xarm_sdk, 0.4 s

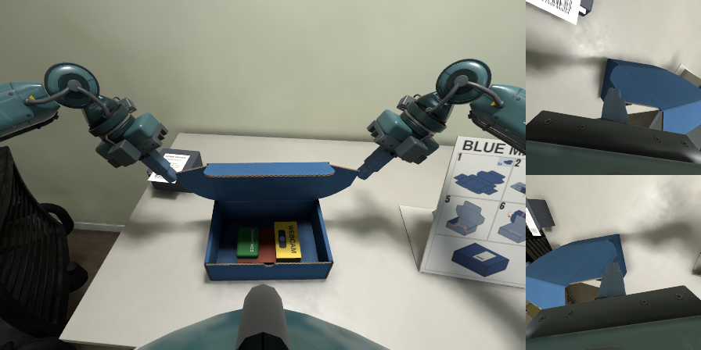R 469 -206 195, -1 46 -89, 1 -89 -46, 0. L 461 187 194, 1 -46 -89, 0 -89 46, 0. Base. Head 0 44. Camera 111 0 533, 72 0 -70, 0 -100 0
right.set_servo_cartesian([468.8, -206.5, 195.1, -152.3, 0.1, 0.6])
right.set_gripper_position(0)
left.set_servo_cartesian([460.9, 187.1, 194.2, 152.4, -0.3, 0.3])
left.set_gripper_position(0)
base.move(0.0, 0.0, 0.0)
head.move(0.0, 44.1)

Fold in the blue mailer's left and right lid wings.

right.set_servo_cartesian([468.8, -206.7, 195.0, -152.2, 0.1, 0.7])
right.set_gripper_position(1)
left.set_servo_cartesian([460.9, 187.2, 194.2, 152.2, -0.3, 0.2])
left.set_gripper_position(2)
